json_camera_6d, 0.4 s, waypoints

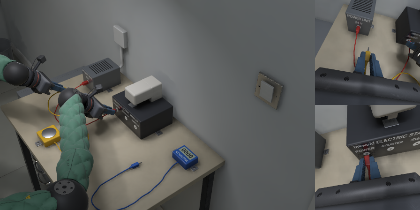R -188 23 1570, 59 19 78, 62 51 -59, 13. L -393 -68 1593, 59 22 78, 61 51 -61, 13. Camera 1082, 1 -77 -64
{"right": {"position": [-0.188, 0.023, 1.570], "rotation": [0.515, -0.837, -0.185, 0.620, 0.512, -0.595], "gripper": 0.013}, "left": {"position": [-0.393, -0.068, 1.593], "rotation": [0.526, -0.834, -0.166, 0.610, 0.506, -0.610], "gripper": 0.013}}

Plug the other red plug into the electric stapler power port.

{"right": {"position": [-0.180, 0.018, 1.574], "rotation": [0.510, -0.839, -0.192, 0.619, 0.513, -0.595], "gripper": 0.000}, "left": {"position": [-0.393, -0.068, 1.593], "rotation": [0.527, -0.834, -0.165, 0.609, 0.506, -0.610], "gripper": 0.000}}
